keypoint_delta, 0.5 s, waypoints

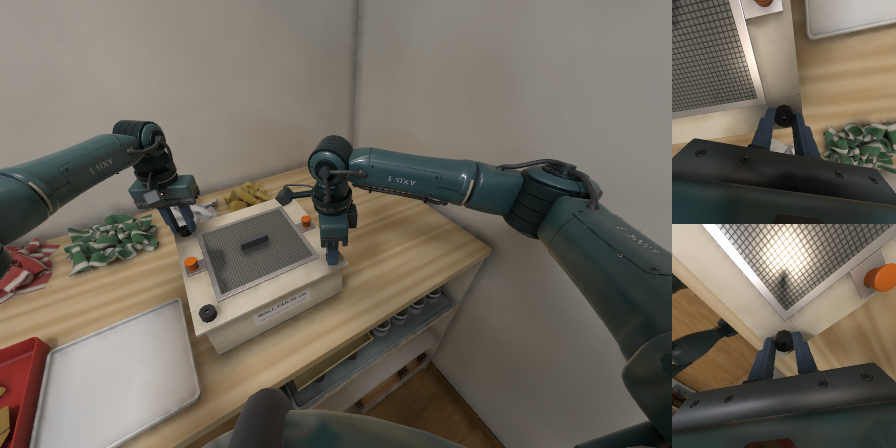R -8 401 379, -1 100 0, -9 0 100, 26. L -349 402 462, 0 100 0, -99 0 -15, 25. Base. Camera 533, 0 65 76, 100 0 0

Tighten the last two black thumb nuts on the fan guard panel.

R500501500504499485502499515 L500500500525500502475500494 B500500500
